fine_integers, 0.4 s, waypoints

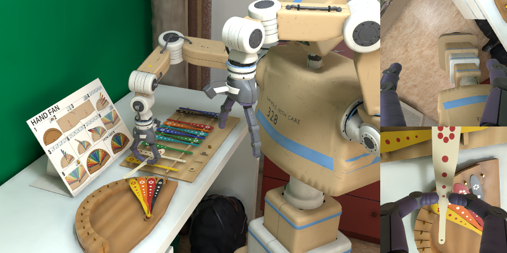R 399 -378 803, -1 0 -100, -49 87 0, 12, tips 0 -15 130, 0 14 130. L 373 168 1168, 0 0 -100, 0 -100 0, 126, tips 0 75 146, 0 -74 147. Base. Camera 887 960 1678, -39 -80 -46, -90 44 0
39861,-37812,80301,7892,-30352,3,1231,0,-1465,12952,0,1426,13019,37331,16783,116790,-31399,8,22,12610,0,7455,14602,0,-7403,14656,0,0,0

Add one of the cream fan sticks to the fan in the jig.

47142,-30284,80153,18804,-25109,13,0,0,-1294,12889,0,1022,12844,37311,16699,116797,-31416,5,13,12610,0,7455,14602,0,-7403,14656,8,3,1
